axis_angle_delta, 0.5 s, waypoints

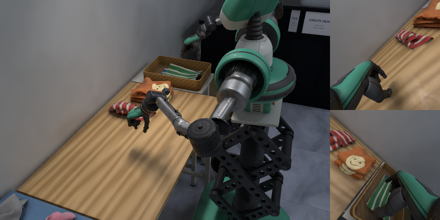R 408 -378 203, 0 -1 -100, 100 4 0, 56, tips 16 -2 124, 15 95 127, 6 44 74, -10 40 67, -21 39 60. L 440 249 126, 0 0 -100, -98 21 0, 19, tips 15 -23 124, 15 -70 126, 7 -43 74, -10 -40 66, -22 -39 60. Base. Camera -97 1294 978, 31 -78 -55, -93 -35 -3

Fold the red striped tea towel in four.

right position: 1.4 7.9 -0.4; rotation: 0.01 0.03 1.00 14.8; gripper: 2.5; thumb: 0.0 2.4 0.0; index: 0.0 -2.0 -0.1; middle: 0.0 0.0 0.0; ring: 0.0 0.0 0.0; little: 0.0 0.0 0.0
left position: 0.0 0.0 0.0; gripper: 1.9; thumb: 0.0 0.0 0.0; index: 0.0 0.1 0.0; middle: 0.0 -0.1 -0.1; ring: 0.0 0.0 0.0; little: 0.0 0.0 0.0
base: 0.0 0.0 0.0
